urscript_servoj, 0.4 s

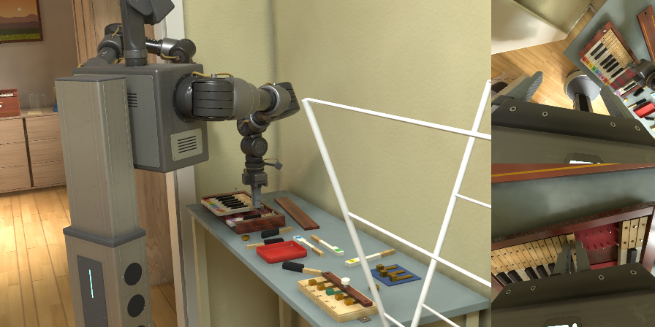R joints 84 -4 -115 67 -65 4 14, 538 -12 46, -1 0 -100, -50 -87 0, 12. L joints 119 33 -117 105 -73 20 159, 521 265 298, 0 0 -100, 0 -100 0, 110. Torso joints 760. Base. Camera -1131 -1339 677, 75 62 -22, 62 -78 -5
servoj([1.4582, -0.0772, -2.0110, 1.1765, -1.1277, 0.0618, 0.2410]) # right
rq_move(228) # right
servoj([2.0703, 0.5799, -2.0491, 1.8338, -1.2804, 0.3507, 2.7758]) # left
rq_move(0) # left
set_torso([0.760])
set_base([0.000, 0.000, 0.0000])

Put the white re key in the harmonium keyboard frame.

servoj([1.4593, -0.0774, -2.0105, 1.1771, -1.1285, 0.0620, 0.2417]) # right
rq_move(194) # right
set_base([0.000, 0.000, 0.0001])
